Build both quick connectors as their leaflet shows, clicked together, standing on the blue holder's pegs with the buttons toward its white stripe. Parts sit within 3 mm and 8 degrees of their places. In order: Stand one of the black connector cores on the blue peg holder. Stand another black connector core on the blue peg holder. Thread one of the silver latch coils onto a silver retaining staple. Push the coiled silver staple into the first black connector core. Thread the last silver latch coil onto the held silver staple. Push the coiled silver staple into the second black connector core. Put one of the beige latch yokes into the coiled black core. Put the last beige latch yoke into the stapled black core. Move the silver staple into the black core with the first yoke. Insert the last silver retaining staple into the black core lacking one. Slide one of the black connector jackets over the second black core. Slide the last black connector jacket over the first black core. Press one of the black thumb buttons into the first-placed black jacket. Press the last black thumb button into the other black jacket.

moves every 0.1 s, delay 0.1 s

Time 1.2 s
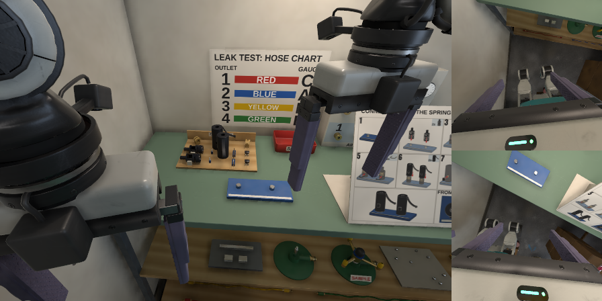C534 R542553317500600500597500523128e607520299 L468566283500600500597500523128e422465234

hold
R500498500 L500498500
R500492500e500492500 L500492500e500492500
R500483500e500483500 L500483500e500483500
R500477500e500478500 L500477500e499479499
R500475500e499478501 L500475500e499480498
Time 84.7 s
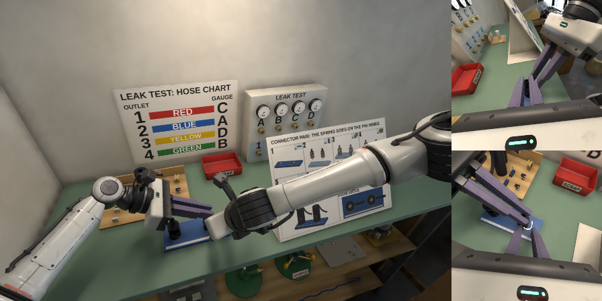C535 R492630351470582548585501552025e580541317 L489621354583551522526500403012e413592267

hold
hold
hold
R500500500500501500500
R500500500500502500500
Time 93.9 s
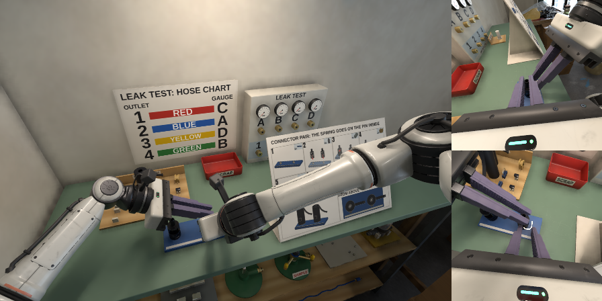C535 R492630350476582551591501541025e576542318 L489621354583551522526500403012e413592267

R500500500500499500500
R501500500500499500500
R501500500500499500500
R500500500500499500500
R500500500500498500500
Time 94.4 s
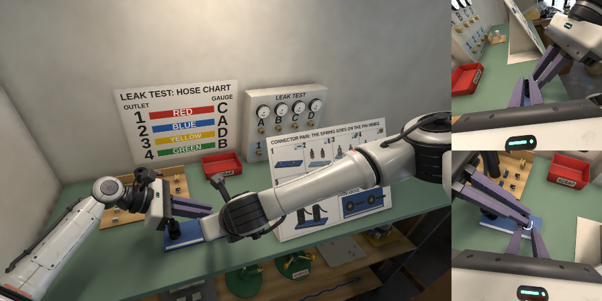C535 R492630350475582551591501542025e576542318 L489621354583551522526500403012e413592267

hold
R500500501500499500500
R500500501500498500500
R501500500500498500500
R501500500500498500500
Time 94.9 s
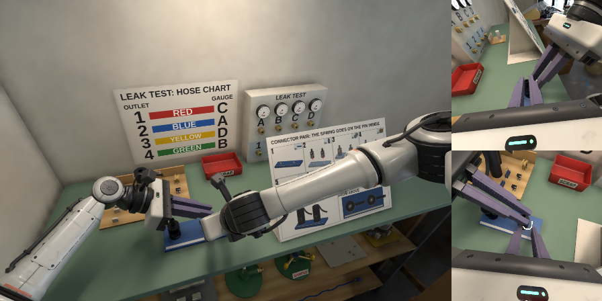C535 R492630350474582550589501546025e578541318 L489621354583551522526500403012e413592267

R500500500500498500500
R500500501500498500500
R500500501500498500500
R500500500500498500500
R501500500500498500500
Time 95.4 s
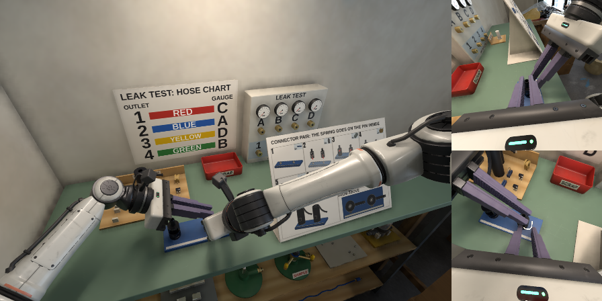C535 R492630351472582549587501549025e579541318 L489621354583551522526500403012e413592267

R501500500500498500500
R500500501500498500500
R500500501500498500500
hold
hold
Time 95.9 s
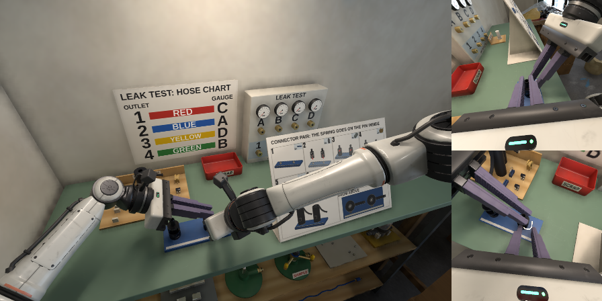C535 R492630351470582548585501552025e580541317 L489621354583551522526500403012e413592267

hold
hold
hold
hold
R500500499500499500500
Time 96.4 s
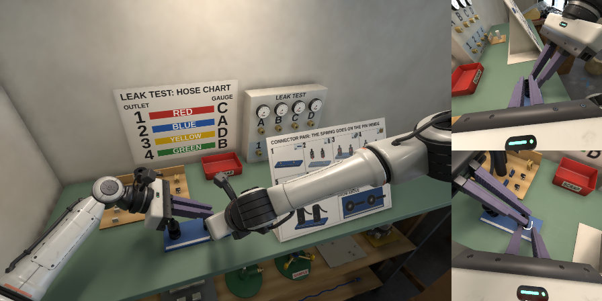C535 R492630351470582548585501552025e580540317 L489621354583551522526500403012e413592267

hold
hold
R500500501500499500500
hold
R501500500
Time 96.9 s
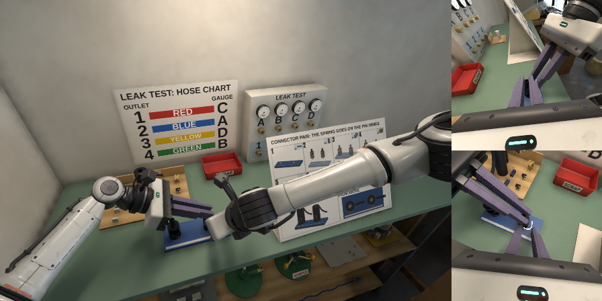C535 R492630351469582547584501554025e580540317 L489621354583551522526500403012e413592267

R501500500500499500500
R500500500
hold
R500500500500499500500
hold
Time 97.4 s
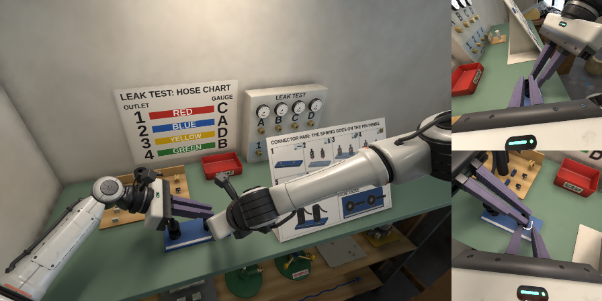C535 R493630351468582547584501555025e581540317 L489621354583551522526500403012e413592267

R500500500500499500500
hold
R501500501500499500500
hold
R500500500500499500500
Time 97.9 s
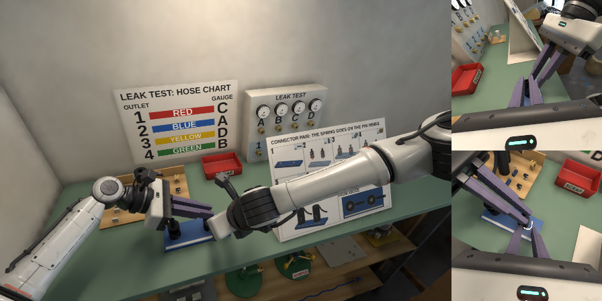C535 R493630351467582546583501556025e582540317 L489621354583551522526500403012e413592267

R500500500500498500500
hold
R500500500500499500500
hold
R500500500500499500500
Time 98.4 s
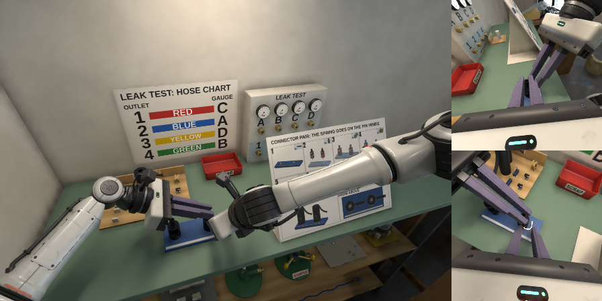C535 R493630351466582546581501558025e582540317 L489621354583551522526500403012e413592267

R500500501500498500500
hold
R500500500500499500500
R500500500500499500500
R500500500500499500500
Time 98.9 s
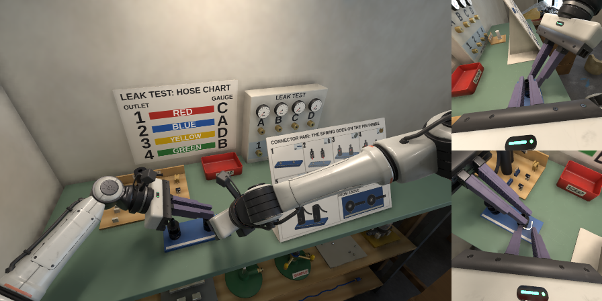C535 R493630351465582545580501560025e583539316 L489621354583551522526500403012e413592267

R501500500500499500500
R501500500500498500500
hold
hold
hold
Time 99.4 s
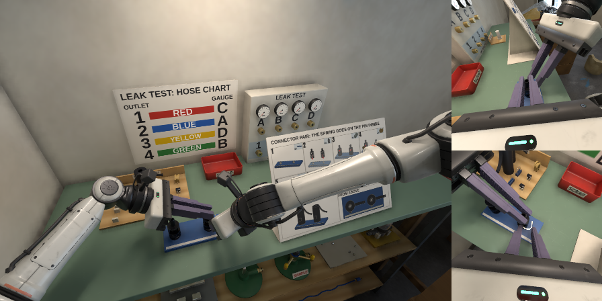C535 R493630351464582544578501562025e583539316 L489621354583551522526500403012e413592267

hold
hold
hold
R500500500500499500500
R500500500500497500500
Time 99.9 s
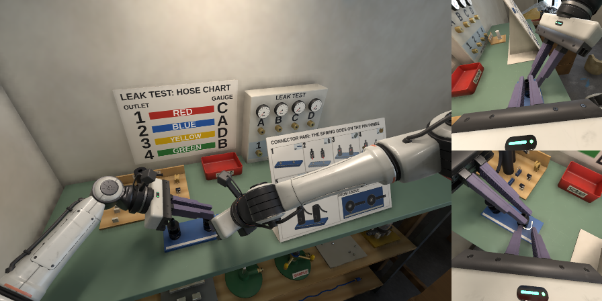C535 R493630351464582544578501562025e583539316 L489621354583551522526500403012e413592267

R500500501500496500500
R500500501500497500500
R500499501500497500500
R500499501500497500500
R500500501500497500500
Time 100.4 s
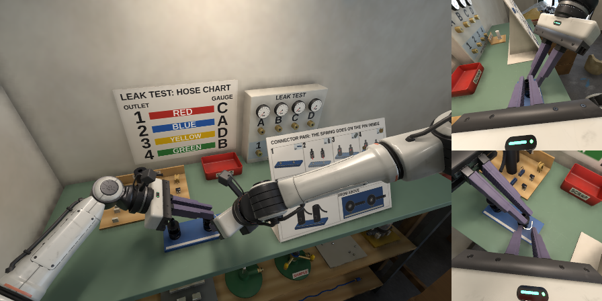C535 R493630352462582542575501567025e584538316 L489621354583551522526500403012e413592267

R500501501500497500500
R500500501500496500500
R500500501500496500500
R500500501500497500500
R500500501500498500500
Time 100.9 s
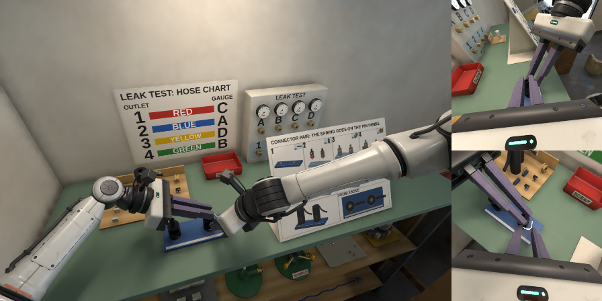C535 R493630352459582539570501571025e585537315 L489621354583551522526500403012e413592267

R500500500500498500500
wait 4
R500500500
hold
hold
R500500501
hold
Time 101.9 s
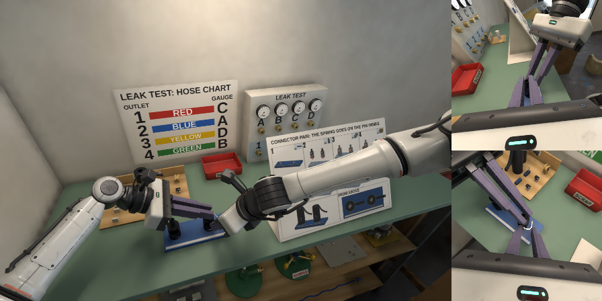C535 R493630352458582538568501573025e585536315 L489621354583552522526500403012e413592267

R499499501
hold
hold
R500500500
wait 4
R501500499
hold
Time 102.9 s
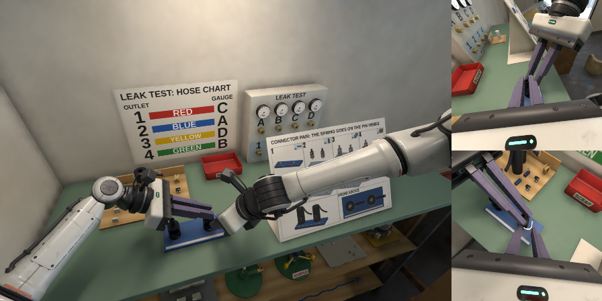C535 R493630352458582538568501573025e585536315 L489621354583552522526500403012e413592267

hold
hold
R500500499
hold
hold
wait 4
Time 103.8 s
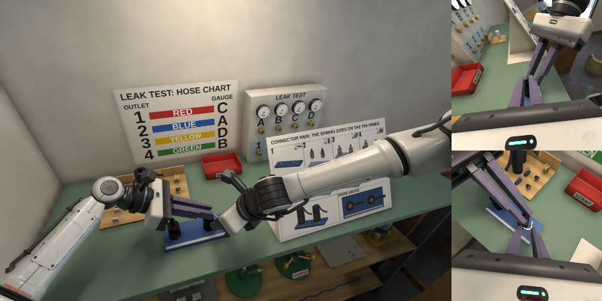C535 R493630352458582538568501573025e585536315 L489621354583552522526500403012e413592267

hold
R500501501
hold
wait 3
R500500501
hold
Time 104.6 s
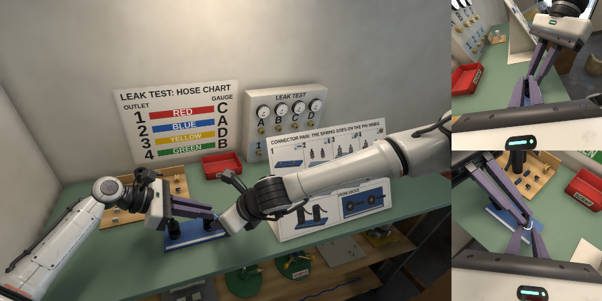C535 R493630352458582538568501573025e585536315 L489621354583551522526500403012e413592267

R499500501
hold
hold
R500500501
hold
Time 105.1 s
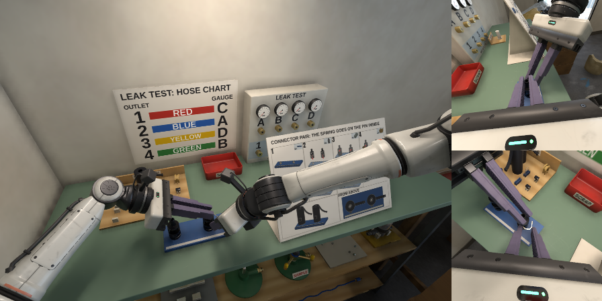C535 R493630353458582538568501573025e585536315 L489621354583552522526500403012e413592267

hold
hold
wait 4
R500499501
hold
R499500502
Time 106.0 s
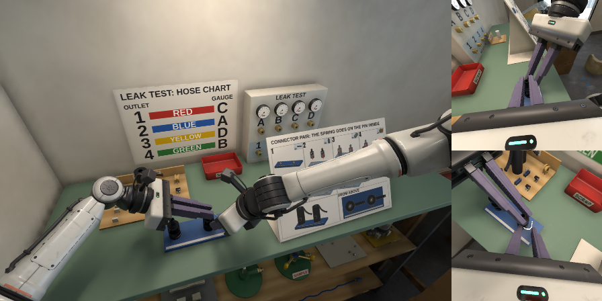C535 R493630353458582538568501573025e585536315 L489621354583552522526500403012e413592267

hold
hold
hold
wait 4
R500499501e499497500
hold
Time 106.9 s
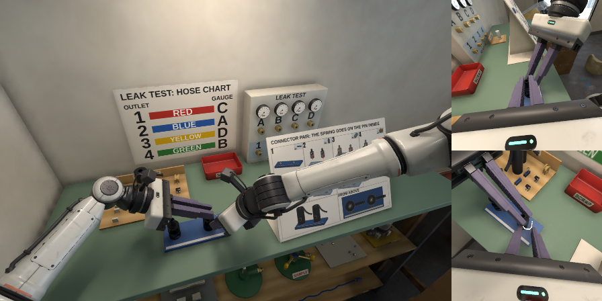C535 R493630353458583538568501574025e585536316 L489621354583551522526500403012e413592267

R500500500
hold
R500500499
hold
hold
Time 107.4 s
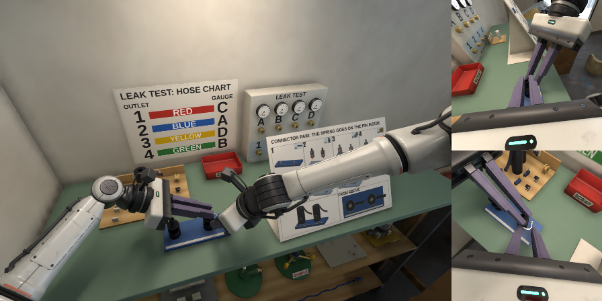C535 R493629353458582538568501573025e585535315 L489620354583552522526500403012e413592267

R500500499
hold
R500500499
hold
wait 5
R500500499500503500500
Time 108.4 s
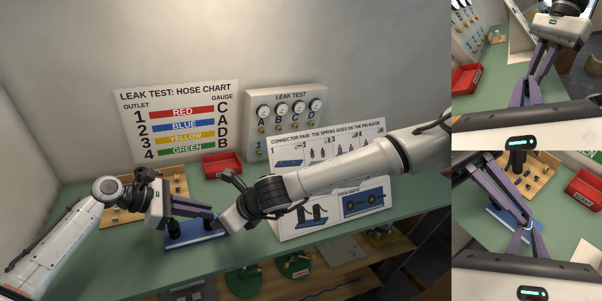C535 R493629352458582538568501573025e585535315 L489620354583552522526500403012e413592267

R499500499501505500500
R499501499501506501500
R499501499501506501500
R500500499501506501500
R499500498501505501500
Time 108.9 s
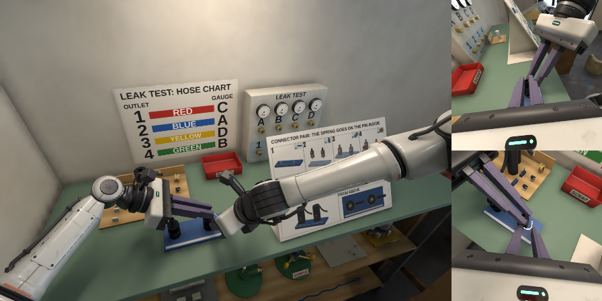C535 R493629352461582543574501567025e584538316 L489620354583552522526500403012e413592267

R499500499501506500500
R499500499500506500500
R499500499500506501500
R499500499501506501500
R499501499501506500500
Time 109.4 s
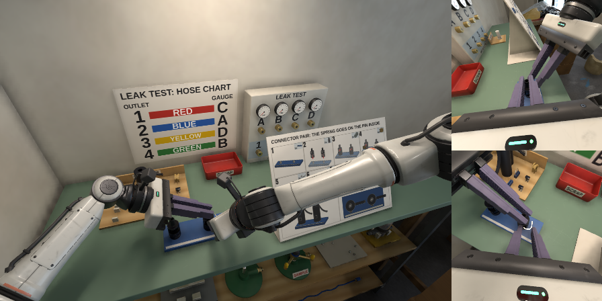C535 R492629351465581548582501557025e582541317 L489620354583552522526500403012e413592267

R499501499501505500500
R499500499501505500500
R499500499501506501500
R499500499501506501500
R500500499501506500500
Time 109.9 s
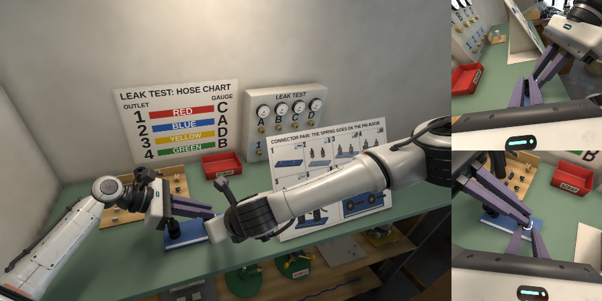C535 R492630351470580553587501549025e580543317 L489620354583552522526500403012e413592267

R500500499500505500500
R500501499500505500500
hold
R499500500501502500500
hold
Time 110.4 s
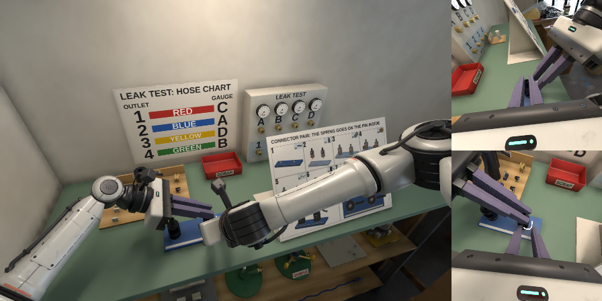C535 R492630350475579556591500541025e577545318 L489620354583551522526500403012e413592267

hold
R500500501
hold
R500500500
R501500499
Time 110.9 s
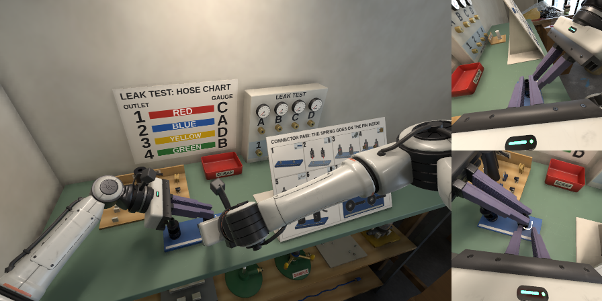C535 R491630350475579556592500540025e576545318 L489620354583552522526500403012e413592267

hold
R501500499500499500500
R500500499
hold
hold
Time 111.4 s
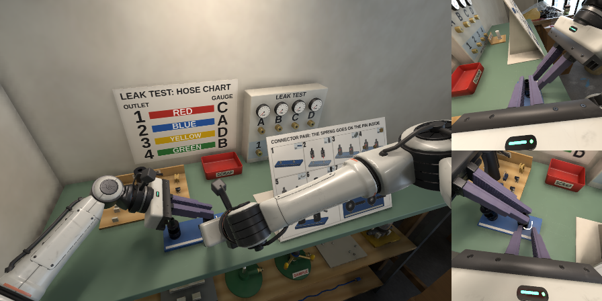C535 R492630350475579556591500541025e577545318 L489620354583551522526500403012e413592267

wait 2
R500500498500501501500
R500500496501503501500
R501500494502503501500
R501500492502503500500
R502500492501503500500
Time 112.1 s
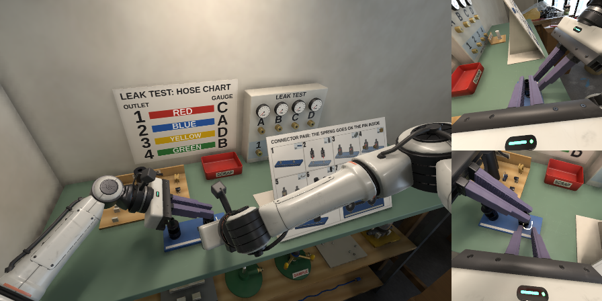C535 R492630348476577558593501538025e576547318 L489620354583551522526500403012e413592267

R501501492500503500500
R500501498
R498500505
R498500508
R498500507
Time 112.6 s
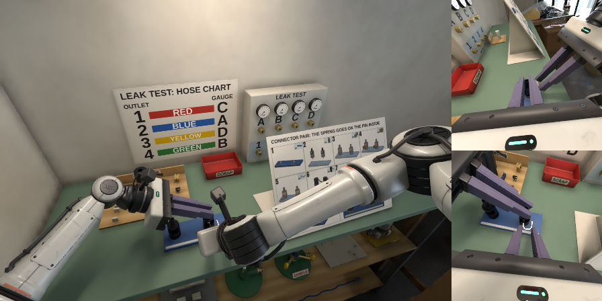C535 R492630347478577560594500535025e575547318 L489620354583552522526500403012e413592267

R499500505
R499500503
R499500502
R499500502
hold
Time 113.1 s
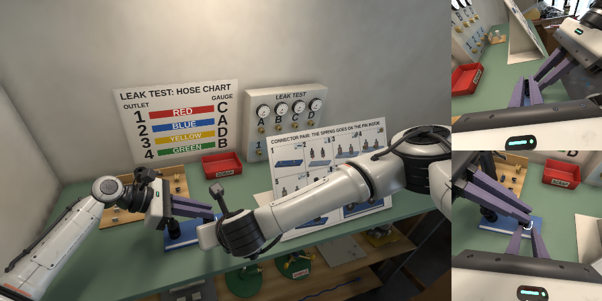C535 R491630349478577559594500535025e574547318 L489620354583551522526500403012e413592267

R500500501
hold
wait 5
R501500500499499500500
hold
R500499501499499500500
